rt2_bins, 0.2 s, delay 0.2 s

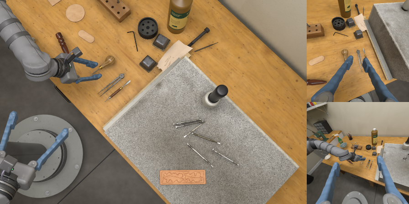R 424 -85 487, 53 67 -52, 74 -67 -10, 124. L 591 104 164, 58 -7 -81, -8 -100 3, 33. Camera 665 -264 1244, 8 15 -99, 91 -41 1

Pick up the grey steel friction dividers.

0 128 128 128 128 128 128 0 144 127 106 130 129 130 188
